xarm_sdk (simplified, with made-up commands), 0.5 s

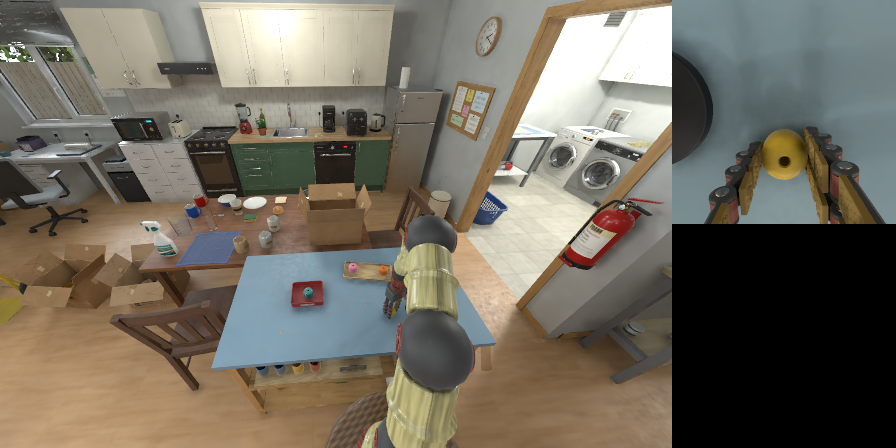R 414 -395 28, 0 1 -100, 5 100 1, 39. Base. Camera 51 140 1000, 67 -42 -61, -53 -85 0
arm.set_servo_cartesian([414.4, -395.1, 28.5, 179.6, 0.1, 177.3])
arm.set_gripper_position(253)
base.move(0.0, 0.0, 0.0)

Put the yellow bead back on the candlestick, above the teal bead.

arm.set_servo_cartesian([412.7, -397.8, 68.4, 179.6, 0.2, 177.3])
arm.set_gripper_position(205)
